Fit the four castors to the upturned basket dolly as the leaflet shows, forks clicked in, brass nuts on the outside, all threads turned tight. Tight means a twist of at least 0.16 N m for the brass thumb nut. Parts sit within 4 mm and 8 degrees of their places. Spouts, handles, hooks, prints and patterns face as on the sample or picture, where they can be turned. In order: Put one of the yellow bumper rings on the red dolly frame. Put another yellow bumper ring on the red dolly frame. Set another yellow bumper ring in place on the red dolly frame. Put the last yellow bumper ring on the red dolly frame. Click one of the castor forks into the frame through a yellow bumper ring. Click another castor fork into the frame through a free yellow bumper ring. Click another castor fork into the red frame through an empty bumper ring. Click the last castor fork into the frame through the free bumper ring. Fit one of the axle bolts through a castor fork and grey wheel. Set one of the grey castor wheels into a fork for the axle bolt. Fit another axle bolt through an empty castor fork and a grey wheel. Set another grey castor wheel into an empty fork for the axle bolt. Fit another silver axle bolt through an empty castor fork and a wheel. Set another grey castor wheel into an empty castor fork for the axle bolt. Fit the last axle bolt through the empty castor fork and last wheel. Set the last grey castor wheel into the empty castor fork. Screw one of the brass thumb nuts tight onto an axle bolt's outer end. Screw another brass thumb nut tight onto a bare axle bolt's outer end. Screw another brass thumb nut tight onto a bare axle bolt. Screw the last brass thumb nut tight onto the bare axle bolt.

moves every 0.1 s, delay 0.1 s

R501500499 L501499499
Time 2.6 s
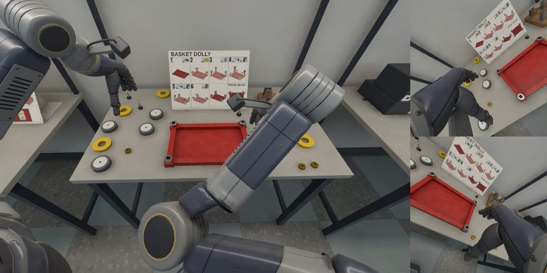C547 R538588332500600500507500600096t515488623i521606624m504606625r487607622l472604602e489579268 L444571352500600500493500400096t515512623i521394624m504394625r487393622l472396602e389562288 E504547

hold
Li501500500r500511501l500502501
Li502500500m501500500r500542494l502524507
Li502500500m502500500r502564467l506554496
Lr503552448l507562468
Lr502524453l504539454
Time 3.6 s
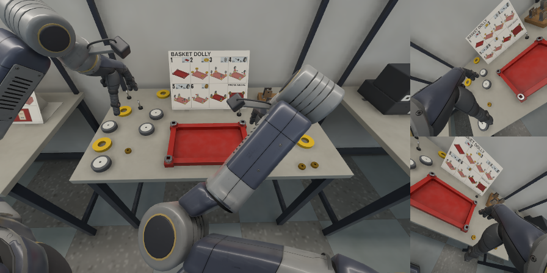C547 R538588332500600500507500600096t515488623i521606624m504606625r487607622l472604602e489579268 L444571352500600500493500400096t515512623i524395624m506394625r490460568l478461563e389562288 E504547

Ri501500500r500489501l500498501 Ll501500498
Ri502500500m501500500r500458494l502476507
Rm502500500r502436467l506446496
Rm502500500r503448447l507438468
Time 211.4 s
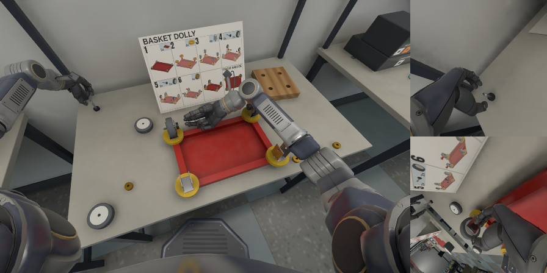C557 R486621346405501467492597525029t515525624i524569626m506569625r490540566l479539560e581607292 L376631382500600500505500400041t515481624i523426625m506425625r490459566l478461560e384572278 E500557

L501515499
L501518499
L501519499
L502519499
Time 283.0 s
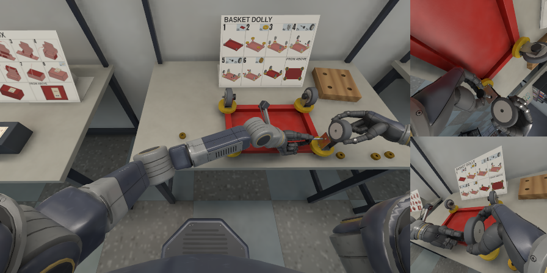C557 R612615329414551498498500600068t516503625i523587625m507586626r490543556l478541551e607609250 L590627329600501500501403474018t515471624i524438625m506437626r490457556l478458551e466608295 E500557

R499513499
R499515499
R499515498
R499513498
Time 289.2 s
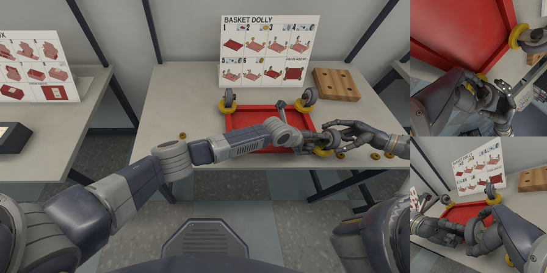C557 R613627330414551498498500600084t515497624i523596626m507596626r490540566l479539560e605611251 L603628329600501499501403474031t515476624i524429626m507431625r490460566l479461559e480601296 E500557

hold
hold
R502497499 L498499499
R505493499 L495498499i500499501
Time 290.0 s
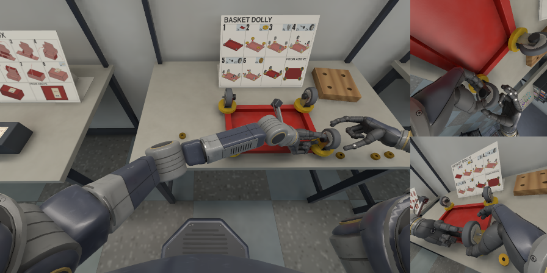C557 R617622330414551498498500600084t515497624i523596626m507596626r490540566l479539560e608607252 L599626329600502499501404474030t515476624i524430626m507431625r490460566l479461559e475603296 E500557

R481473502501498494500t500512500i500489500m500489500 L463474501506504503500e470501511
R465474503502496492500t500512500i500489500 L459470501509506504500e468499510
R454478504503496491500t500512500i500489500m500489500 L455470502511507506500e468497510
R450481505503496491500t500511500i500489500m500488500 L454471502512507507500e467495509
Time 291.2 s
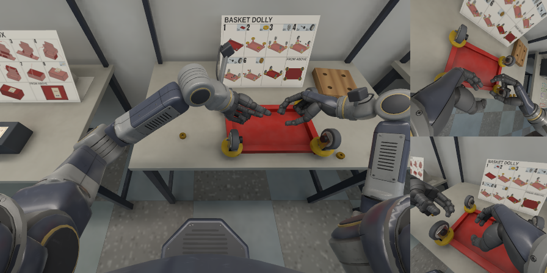C557 R566606336440580493480494598030t516526623i523572625m506572624r490541566l479539559e599615253 L543595332593530480510426433030t515476624i524431625m507431625r490460566l479461559e432598304 E500557

R445498505503496491500r500500501 L447496503512507506500e462500483
R445498504503496491500i500503501 L447497502512507506500e463501480
R445499504503496490500t500498501 L447498502512508507500e465501478
R445499505503496490500 L447498502512508507500e467501476
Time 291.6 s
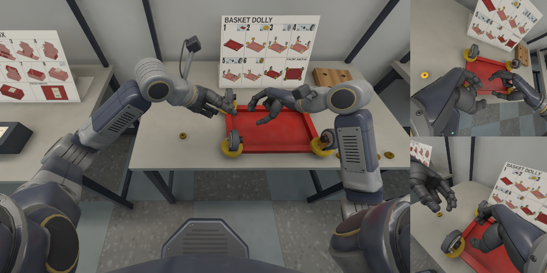C557 R539606339454589492472494596039t515520624i524574625m506574625r490540566l479540559e599614263 L517594333586545477508442419030t515476624i524431625m507431625r490460566l479461559e416598297 E500557

R445498505503496491500 L447498502512507506500e469501473
R445499505502496491500 L447499502512507506500e472502471
R446500504503496491500 L447500502512507507500e475502470
R447503504503496491500 L448501502512507507500e479502470
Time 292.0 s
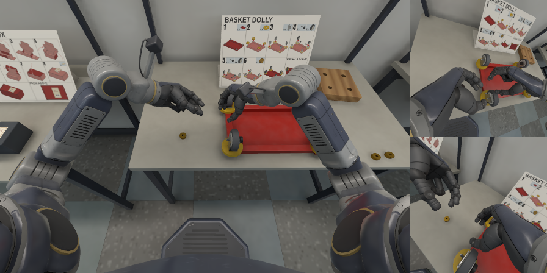C557 R516606341468595493465495593040t515519625i523574626m506574625r490540566l479540559e595606281 L493594334579557477504459409030t515476624i524431625m507431625r490460566l479461559e403599285 E500557

R451511504503495491500 L449502502512507507500e482504469
R455519503503495491500 L448504502512508507500e486505469
R460529502503496491500 L448505502512508507500e489505469
R464536502503496491500 L449506502512507506500e492505470
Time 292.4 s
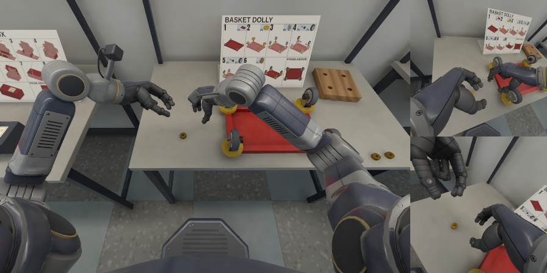C557 R495613343483598495457497590040t515520625i523574626m506574625r490540566l479540559e584599297 L470596336570569480497476403030t515476624i524431625m507431625r490460566l479461559e395601271 E500557

R467540502503496491500 L449507501512507507500
R470540502503496492500 L450507501512507507500
R476536501503497493500 L454506501510507506500
R484530500502498495500 L461505501509506506500
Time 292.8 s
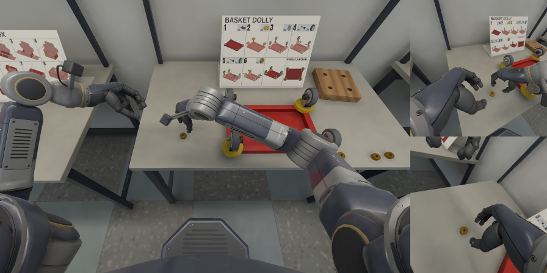C557 R482630345496600498452500588040t515520625i523574626m506574625r490540566l479540559e571600302 L447599337562578486488492401030t515476624i524431625m507431625r490460566l479461559e392603258 E500557

R492521499 L473504501507504504500e497499490
R498512499 L484502500504503503500
R501505499 L493500499502501502500
R501501499500500500500
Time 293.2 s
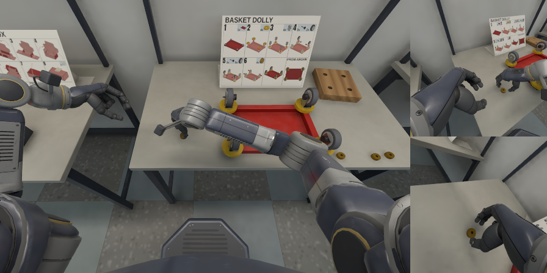C557 R478639345500600500451500587040t515520625i523574626m506574625r490540566l479540559e567602302 L436601338557582490482500402030t515476624i524431625m507431625r490460566l479461559e391604253 E500557

hold
hold
hold
hold
R502499499 L502499499
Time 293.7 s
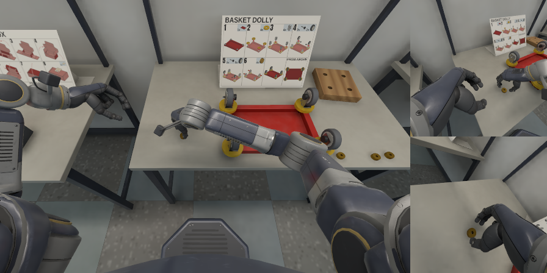C557 R478639345500600499451500587040t515520625i523574626m506574625r490540566l479540559e567602302 L436601338556582490483500401030t515476624i524431625m507431625r490460566l479461559e391604253 E500557

R503499499 L503499499
L503500499
hold
R501500499
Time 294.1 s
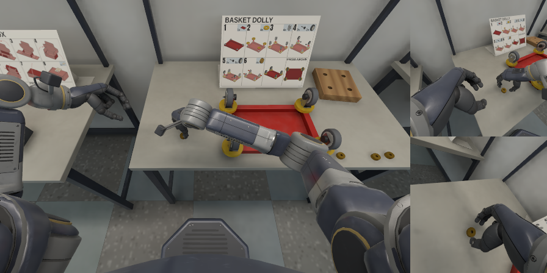C557 R479639345500600499451500587040t515520625i523574626m506574625r490540566l479540559e567602302 L436601338556582490483500401030t515476624i524431625m507431625r490460566l479461559e391604253 E500557

hold
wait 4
R501502499
R501506499
R501511500
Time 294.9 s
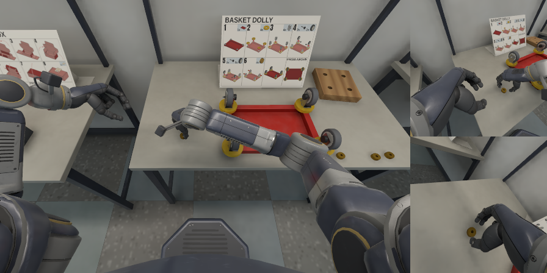C557 R479639345500600499451500587040t515520625i523574626m506574625r490540566l479540559e567602301 L436601338556582490483500401030t515476624i524431625m507431625r490460566l479461559e392604253 E500557

R502514500501499500500e502503497
R502512499
R501508499
R500504499
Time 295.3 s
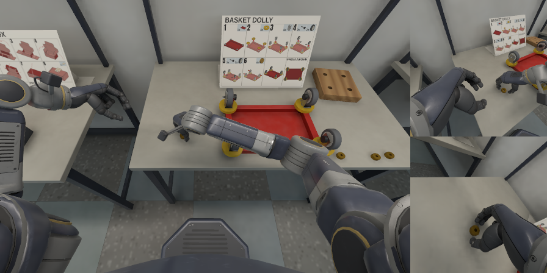C557 R479645345500600500450500587040t515520625i523574626m506574625r490540566l479540559e568604300 L436601338556582490483500401030t515476624i524431625m507431625r490460566l479461559e391604253 E500557

R501501499
L501499499
Rt500506500i500494500m500495501
hold
Rt500506500i500493500m500495500
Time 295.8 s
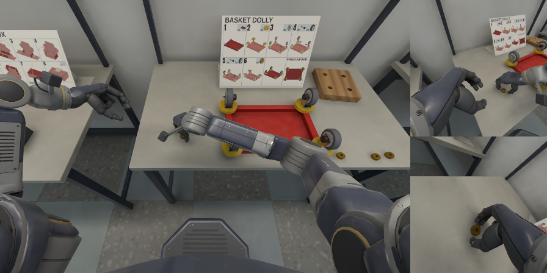C557 R479646345500600500450500587039t515520625i523574626m506574625r490540566l479540559e568605300 L436601338556582490483500401030t515476624i524431625m507431625r490460566l479461559e392604253 E500557

Rt500506500i500493500m500494500
Rt500505500i500493500m500494500
Rt500506500i500493500m500494500
Rt500503499i500498499m500494499
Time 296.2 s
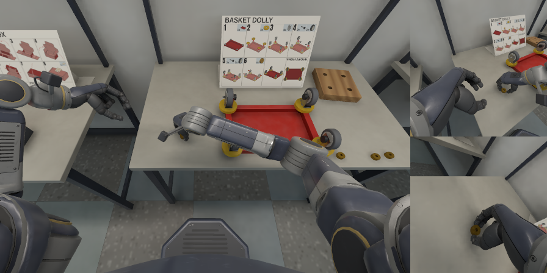C557 R479645345500600500450500587024t515526625i523565626m506566626r490540566l479540559e568604300 L436601338556582490483500401030t515476624i524431625m507431625r490460566l479461559e391604253 E500557

Rt500501499m500494499
Rt500504499i500495499m500499499
Rt501511498i499492499m500497499r500500499l500500499
Rt501518496i499490498m500495498r500500497l500500497
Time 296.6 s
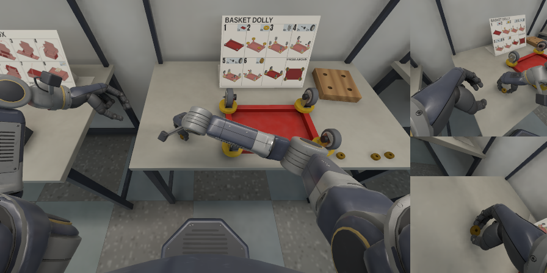C557 R479646345500600500450500587021t515526625i524563626m506562626r490540566l479540559e568604300 L436601338556582490483500401030t515476624i524431625m507431625r490460566l479461559e391604253 E500557

Rt502521494i498489497m500492497l501500497
Ri498488496r500500497
Rr500500497l501501498
Rm499492496l500500498
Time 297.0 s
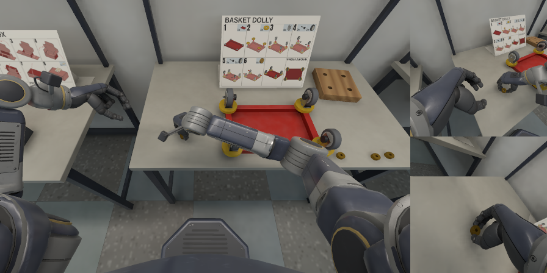C557 R479645345500600500450500587019t514529625i524563626m507562625r490540563l479540556e568605300 L436601338556582490483500401030t515476624i524431625m507431625r490460566l479461559e391604253 E500557

Rr500500497l500500498
Rr500500497l500500498
R501499499
R501496499t503520494m500493497r500501497l500501498
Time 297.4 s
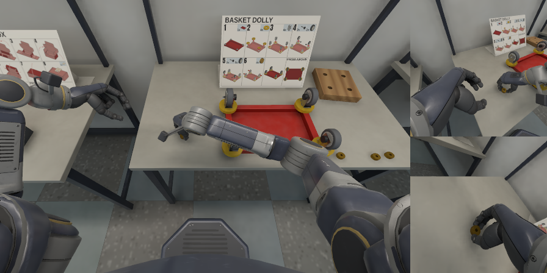C557 R479645345500600500450500587019t514528625i524562626m506562625r491540559l479540554e568605300 L436601338556582490483500401030t515476624i524431625m507431625r490460566l479461559e391604253 E500557

R500491499
R500484499
R501476499r499501499l500501499
R501467499
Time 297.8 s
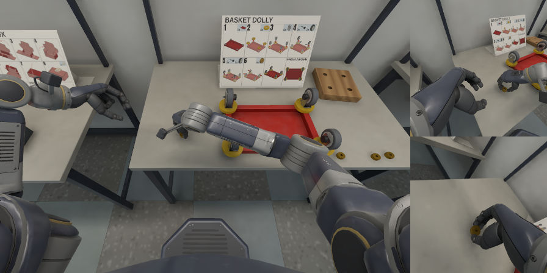C557 R479641345500600500450500587019t514528625i524562626m506562625r491541557l479541552e568603301 L437601338556582490483500401030t515476624i524431625m507431625r490460566l479461559e391604253 E500557

R501460499e498482514
R501456499r500502499l500500499e497478516
R501454499e495477515
R500452499e493477514
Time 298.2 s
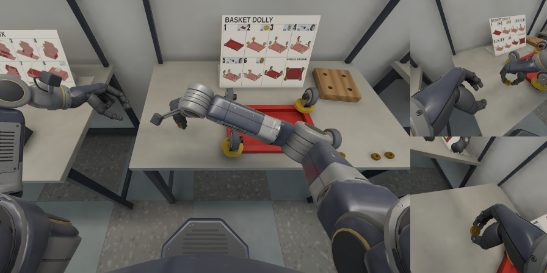C557 R479623345500600500450500587019t514528625i524562626m506562625r490543556l478542551e567596306 L436601338556582490483500401030t515476624i524431625m507431625r490460566l479461559e391604253 E500557

R501456499e493477513
R501462499
R501471499
R501481499
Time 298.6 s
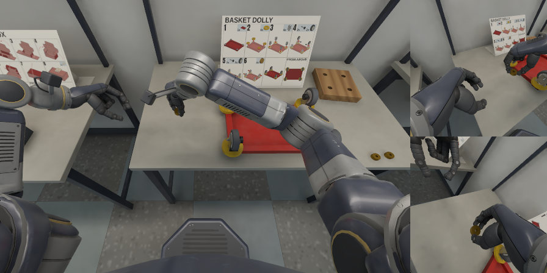C557 R479606345500600500450500587019t514528625i524562626m506562625r490543556l478542551e564587311 L437601338556582490483500401030t515476624i524431625m507431625r490460566l479461559e392604253 E500557

R501490499
hold
hold
hold
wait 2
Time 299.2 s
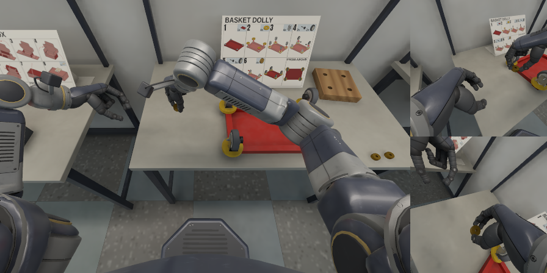C557 R479602345500600500450500587019t514528625i524562626m506562625r490543556l478542551e563584313 L437601338556582490483500401030t515476624i524431625m507431625r490460566l479461559e392604253 E500557

hold
R501500499
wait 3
Rt504520494i498487496m500493498 B500498500
B499490500
B497480500
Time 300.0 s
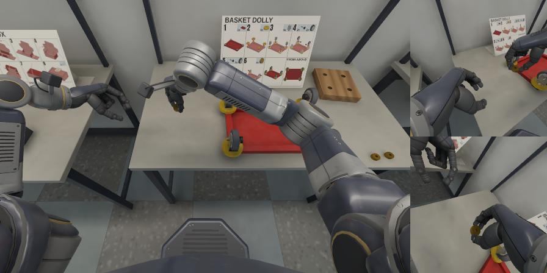C557 R479602345500600500450500587019t515528625i524562626m506562625r490543556l478542551e563584312 L437602338557582490483500401030t515476624i524431625m507431625r490460566l479461559e392604253 E500557

B496469500
B495459499
B493451499
B492445500
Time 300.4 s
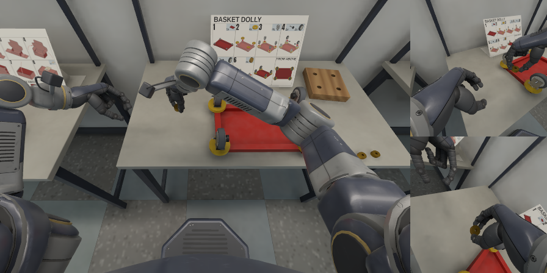C557 R480602345500600500450500587019t515528625i524563626m506561626r490543556l478542551e562585313 L437601337556582490483500401030t515476624i524431625m507431625r490460566l479461559e390604254 E500557

B492440500
B492436499
B491434499
B491434499
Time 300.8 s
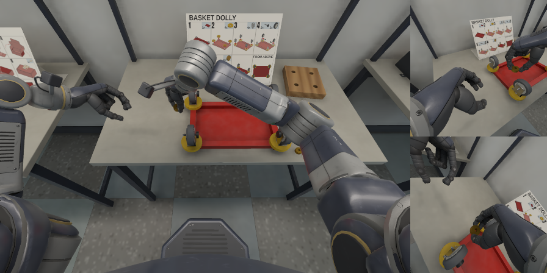C557 R479602345500600500450500587019t515528625i524563626m506561626r490543556l478542551e560585313 L437601338556582490483500401030t515476624i524431625m507431625r490460566l479461559e388604254 E500557

B492436500
B492440500
B493446499
B494453499
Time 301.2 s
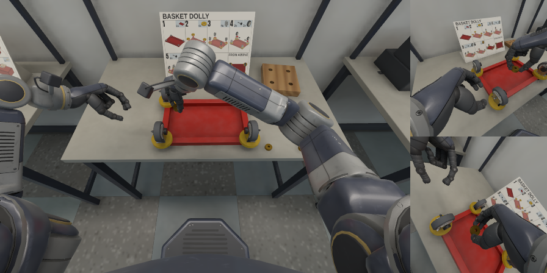C557 R479602345500600500450500587019t515528625i524563626m506561626r490543556l478542551e559584313 L436601338556582490483500401030t515476624i524431625m507431625r490460566l479461559e388604253 E500557

B495460500
B496469500
B497480500
B498491500
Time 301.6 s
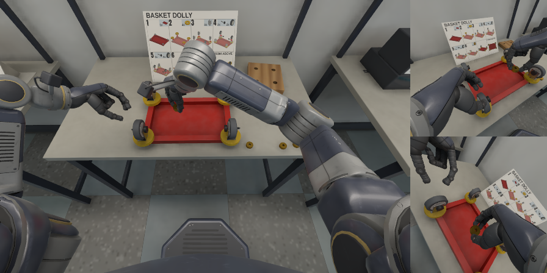C557 R478602345500600500450500587019t515528625i524563626m506561626r490543556l478542551e561584313 L436601338556582490483500401030t515476624i524431625m507431625r490460566l479461559e389604253 E500557

hold
hold
hold
hold
